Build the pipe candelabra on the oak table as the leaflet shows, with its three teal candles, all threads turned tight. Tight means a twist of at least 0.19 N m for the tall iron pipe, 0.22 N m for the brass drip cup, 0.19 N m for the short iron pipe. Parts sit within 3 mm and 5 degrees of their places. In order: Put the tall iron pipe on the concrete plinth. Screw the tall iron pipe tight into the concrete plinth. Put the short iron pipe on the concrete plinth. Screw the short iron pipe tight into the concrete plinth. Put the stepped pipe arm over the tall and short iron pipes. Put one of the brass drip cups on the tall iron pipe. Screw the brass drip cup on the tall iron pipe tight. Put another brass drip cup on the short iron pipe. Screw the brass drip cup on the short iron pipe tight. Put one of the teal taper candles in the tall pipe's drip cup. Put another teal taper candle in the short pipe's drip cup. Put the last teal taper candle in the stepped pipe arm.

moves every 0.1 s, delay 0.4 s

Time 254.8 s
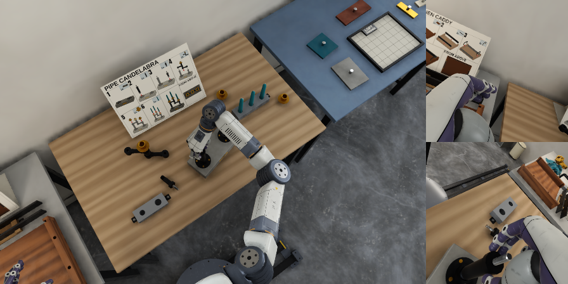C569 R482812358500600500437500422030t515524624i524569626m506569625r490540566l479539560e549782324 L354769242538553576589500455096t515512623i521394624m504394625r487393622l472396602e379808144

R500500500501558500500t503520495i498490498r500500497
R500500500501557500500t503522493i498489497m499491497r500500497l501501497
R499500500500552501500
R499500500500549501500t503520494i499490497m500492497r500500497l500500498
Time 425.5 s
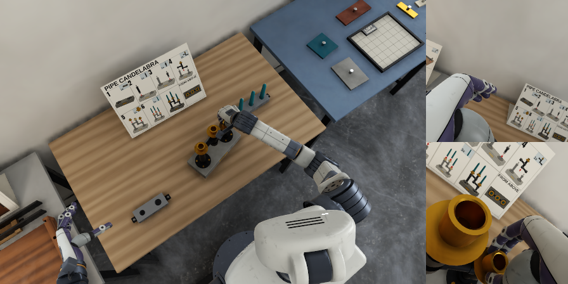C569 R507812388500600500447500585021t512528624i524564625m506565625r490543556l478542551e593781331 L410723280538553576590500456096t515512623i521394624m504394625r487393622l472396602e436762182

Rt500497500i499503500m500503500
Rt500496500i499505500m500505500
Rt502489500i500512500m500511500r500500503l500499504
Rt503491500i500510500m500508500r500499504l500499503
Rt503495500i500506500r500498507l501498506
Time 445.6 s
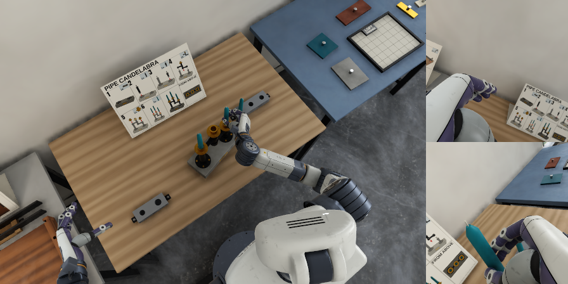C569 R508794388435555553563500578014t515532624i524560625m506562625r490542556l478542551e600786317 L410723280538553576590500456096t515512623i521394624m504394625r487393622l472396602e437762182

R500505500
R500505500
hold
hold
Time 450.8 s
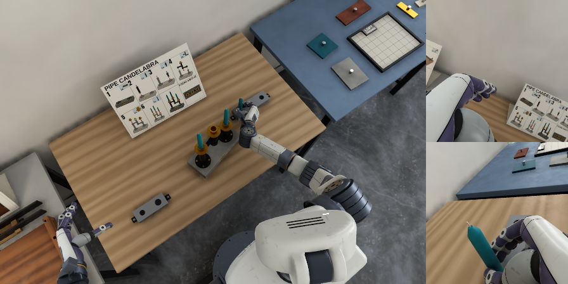C569 R526836421452560564580500560013t515531624i524559625m506560625r490540561l479539555e589785324 L410723280538553576590500456096t515512623i521394624m504394625r487393622l472396602e437762182

R506443482500496500500r499501498l500501498e527493501
R506444480500496500500e525492501
R506444478500496500500e522492503
R506444478500496500500r500502499l500501500e519492504
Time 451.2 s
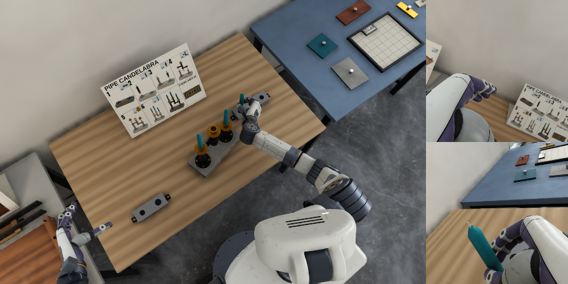C569 R527816418451560563579500561013t515531624i524559625m506560625r490541558l479540553e599783325 L410723280538553576590500456096t515512623i521394624m504394625r487393622l472396602e436762182

R506445476500496500500e515491505
R504445474500496500500e510492507
R502448471500496500500e504494508
R497453467500496500500e495497508
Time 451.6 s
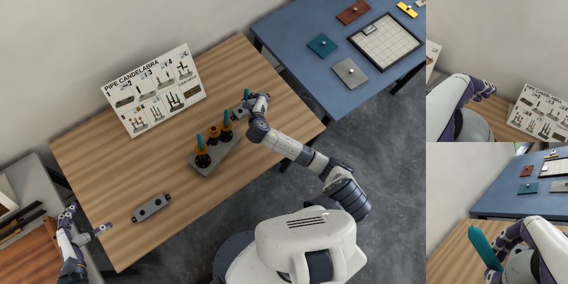C569 R530790408447561560575500566013t515531624i524559625m506560625r490542556l478542551e608780326 L410723280538553576590500456096t515512623i521394624m504394625r487393622l472396602e436762182

R489459462500496500500e485501508
R477474458500496500500e473507505
R465489457500497500500e462512501
R453498465500497500500e452512500
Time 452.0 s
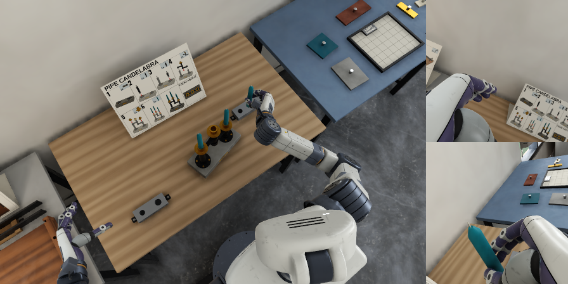C569 R531770397444561557572500570013t515531624i524559625m506560625r490543556l478542551e610777329 L410723280538553576590500456096t515512623i521394624m504394625r487393622l472396602e437762182

R446500476500496500500e448508501
R443503485500496500500e448505500
R447507490500496501500e457503498
R464515495500497501500e477503495
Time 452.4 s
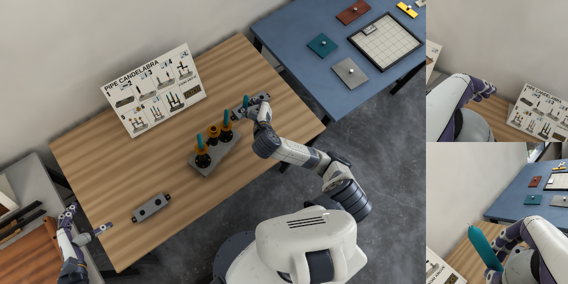C569 R520761379441561554568500574013t515531624i524559625m506560625r490543556l478542551e595781330 L410723280538553576590500456096t515512623i521394624m504394625r487393622l472396602e436762182

R483521497e497504493
R496516499500499500500
hold
hold
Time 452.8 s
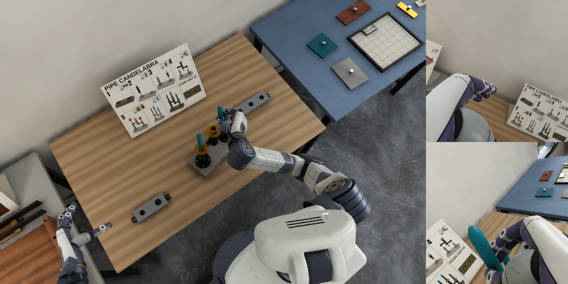C569 R497763373438561550564500577013t515531624i524559625m506560625r490543556l478542551e578783329 L410724280538553576590500456096t515512623i521394624m504394625r487393622l472396602e436762182

hold
hold
R501501500500500501500
R502503500501500501500
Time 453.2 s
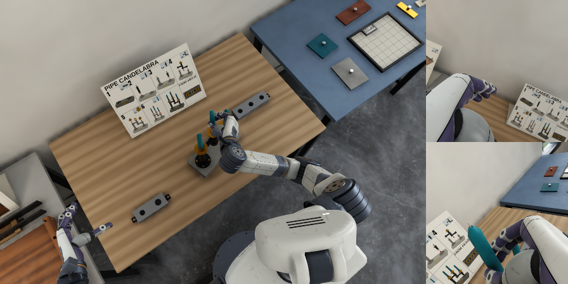C569 R495768373438561550563500578013t515531624i524559625m506560625r490543556l478542551e579783328 L410723280538553576590500456096t515512623i521394624m504394625r487393622l472396602e436762182

R502505500501500501500
R501506500
R500505500
R499505500t501511497i498495498m500495499
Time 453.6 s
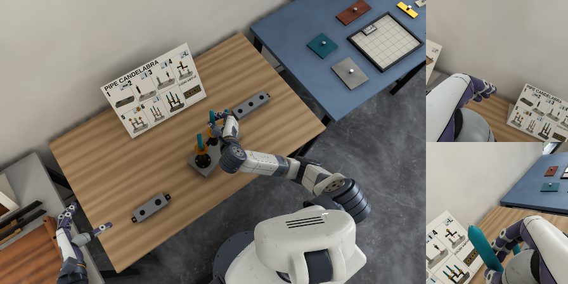C569 R495768373438560550563501578013t515531624i524559625m506560625r490543556l478542551e580783327 L410724280538553576590500456096t515512623i521394624m504394625r487393622l472396602e436762182

R500505500
R500506500
R500506500
R500506500
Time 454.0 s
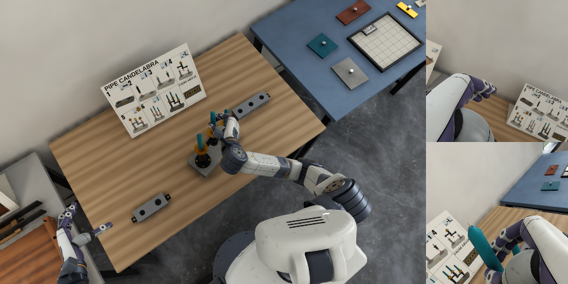C569 R496771373437559550563500578013t515531624i524559625m506560625r490543556l478542551e581784326 L410723280538553576590500456096t515512623i521394624m504394625r487393622l472396602e436762182

R500505500
R500505500
R500505500
R500505500
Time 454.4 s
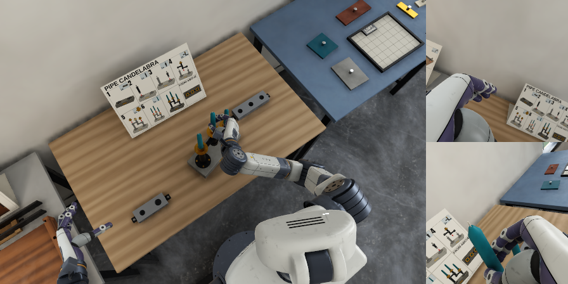C569 R496773373437559550563500578014t515531624i523559625m507560626r490543556l478542551e582785325 L410723280538553576590500456096t515512623i521394624m504394625r487393622l472396602e436762182

R500505500
R500505500
R500504500
hold
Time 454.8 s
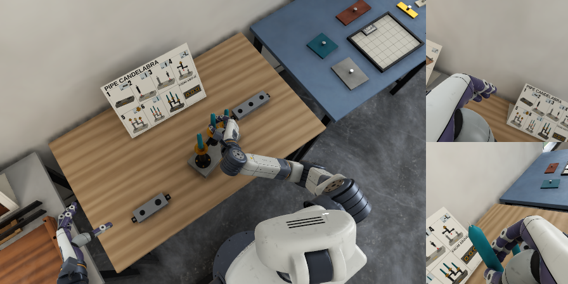C569 R496776373437559550563500578014t515531624i523559625m507560626r490543556l478542551e583785325 L410723280538553576590500456096t515512623i521394624m504394625r487393622l472396602e436762182

hold
hold
Rt500508498i500496499m500496499
Rt500503499i500499499m500499499
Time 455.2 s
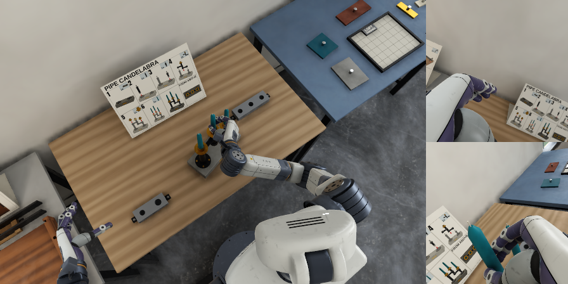C569 R496777373437559551563500578014t516531624i523559625m507560626r490543556l478542551e584785324 L410723280538553576590500456096t515512623i521394624m504394625r487393622l472396602e436762182

Rt500499500i500501500m500501500
Rt500497500i499503500m500503500
R500501500t500495500i500505500m500505500
R500500500500501500500t499488500i500513500m500513500r500498504l501498503
Rt499492500i501511500m500510500l500499503
Rr500498507l500499504
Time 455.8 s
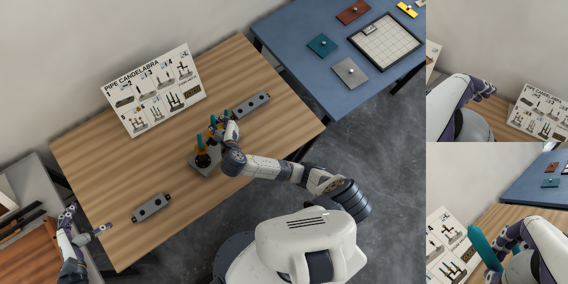C569 R496777373437559550563500578017t516529624i523561625m507562626r490543556l478542551e584785324 L410723280538553576590500456096t515512623i521394624m504394625r487393622l472396602e437762182

Rr500500504l500499502
R501499499t500495500i500505500m499505500r500500504l501498504
R507493494t500489500i500511500m499511500r500500502e505499502
R515486488500499500500r500500502l501499503e510498502
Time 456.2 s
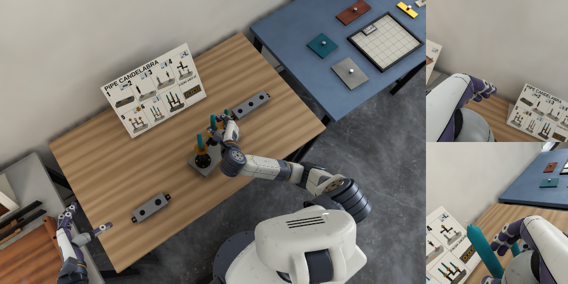C569 R496777373438559551564500577038t515520624i524573625m507573626r490541560l478541554e584785324 L410723280538553576590500456096t515512623i521394624m504394625r487393622l472396602e436762182

R523479482r500500502e512499500
R528475477e510504490
R531477474r500499501e508512472
R531482474e507515459
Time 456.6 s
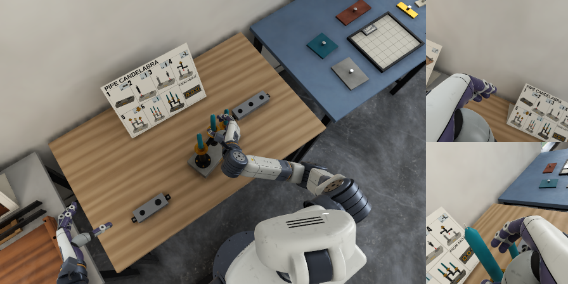C569 R499774370437559551563500578056t515511624i524582625m506582626r490541564l479539558e586785324 L410723280538553576590500456096t515512623i521394624m504394625r487393622l472396602e437762182

R528489477e508513459
R521496483e510509466
R511500492e506504480
R504501498
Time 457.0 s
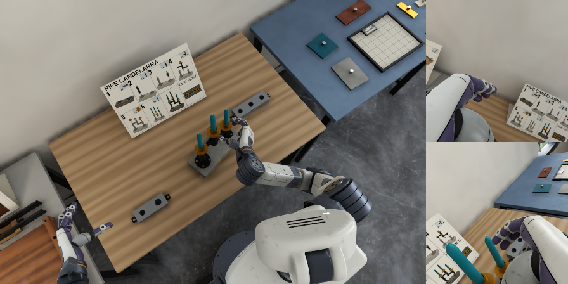C569 R511765360437559550563501578060t515509624i524584625m506584626r490540566l479539559e590789314 L410723280538553576590500456096t515512623i521394624m504394625r487393622l472396602e436762182

hold
hold
hold
hold
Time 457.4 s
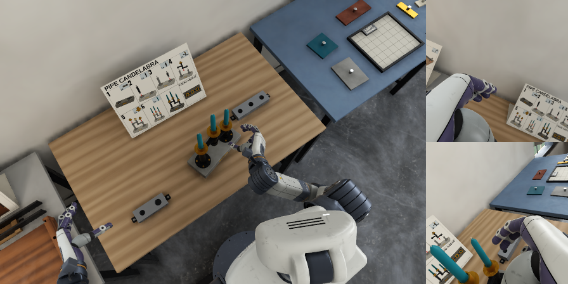C569 R517764355437559550563501578060t515509624i524584625m506584626r490540566l479539559e593791305 L410723279538553576590500456096t515512623i521394624m504394625r487393622l472396602e436762182

hold
hold
hold
hold
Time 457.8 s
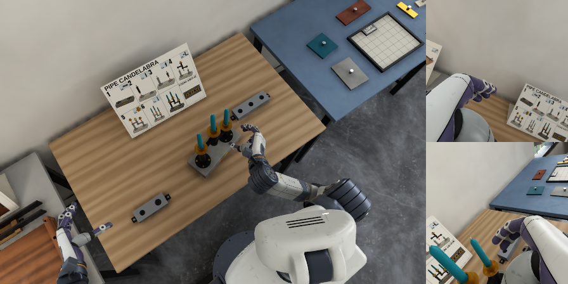C569 R517764355437559550563500578060t515509624i524584625m506584626r490540566l479539559e593791305 L410723280538553576590500456096t515512623i521394624m504394625r487393622l472396602e436762182

hold
hold
hold
hold
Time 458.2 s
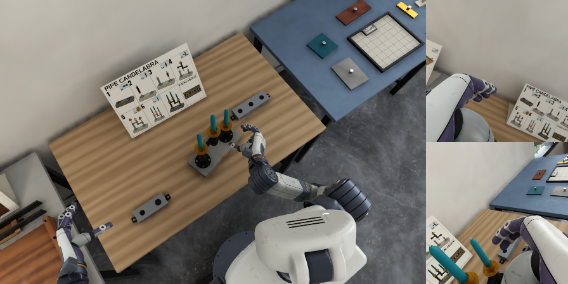C569 R517764355437559550563500578060t515509624i524584625m506584626r490540566l479539559e593791305 L410723280538553576590500456096t515512623i521394624m504394625r487393622l472396602e436762182

hold
hold
hold
hold
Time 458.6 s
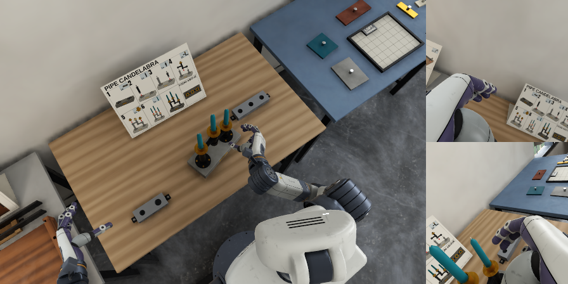C569 R517764355437559550563500578060t515509624i524584625m506584626r490540566l479539559e593791305 L410723280538553576590500456096t515512623i521394624m504394625r487393622l472396602e436762182

done
